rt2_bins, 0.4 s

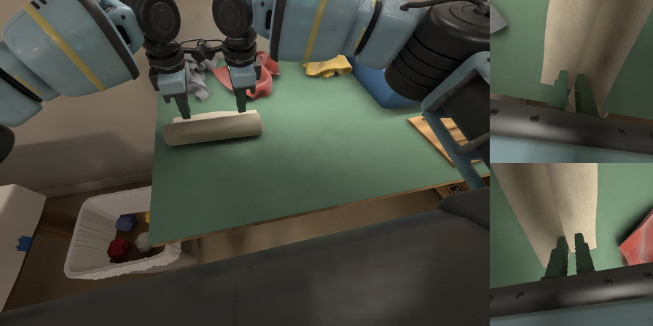R 598 -86 60, 0 -1 -100, 100 -1 0, 12. L 603 60 61, -1 0 -100, -100 1 1, 12. Base. Head -12 58. Camera 212 -14 393, 52 -11 -85, -21 -98 0

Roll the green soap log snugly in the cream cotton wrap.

0 128 128 133 128 128 128 227 127 128 133 128 128 128 227 128 128 128 128 128
